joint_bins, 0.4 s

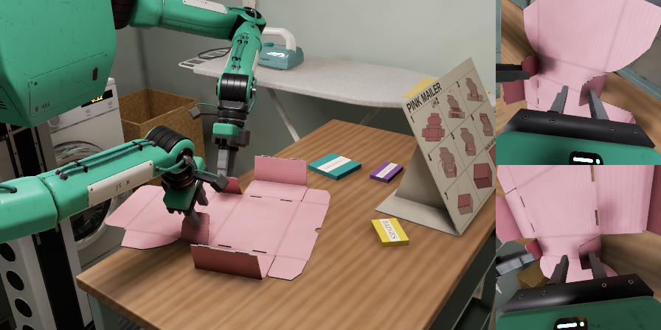R joints 61 36 -87 114 73 -61 -112, 448 -15 66, -6 46 -89, 12 -88 -46, 40. L joints 58 57 -87 126 68 -54 -104, 425 145 66, 6 -45 -89, -12 88 -46, 40. Torso joints 683. Base. Camera 987 -801 633, -42 79 -44, 89 45 -5

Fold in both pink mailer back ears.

111 126 131 115 134 157 107 92 116 123 123 114 131 165 114 93 128 128 128 128
